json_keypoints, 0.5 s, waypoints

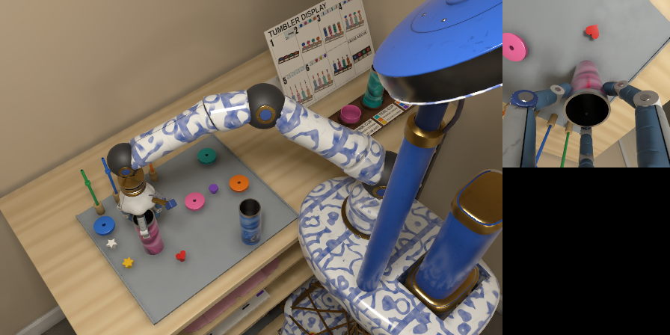R 421 463 990, 0 0 -100, -5 100 0, 51, tips 0 -32 146, 29 17 146, -30 17 146. Base. Camera -294 674 2084, 48 -38 -79, -64 -77 -2
{"arm": {"points": [420.3, 463.2, 1110.1, 422.4, 427.8, 990.1, 419.0, 498.6, 990.1], "thumb": [0.0, -31.6, 146.2], "index": [28.8, 17.4, 146.2], "middle": [-30.3, 17.5, 146.0]}, "base": [0.0, 0.0, 0.000]}

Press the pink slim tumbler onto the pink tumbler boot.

{"arm": {"points": [419.1, 441.0, 1140.4, 420.9, 413.6, 1020.4, 418.2, 468.6, 1020.4], "thumb": [0.0, -0.8, 131.7], "index": [-9.8, -5.5, 122.5], "middle": [8.3, -4.3, 123.2]}, "base": [0.1, 0.0, 0.000]}
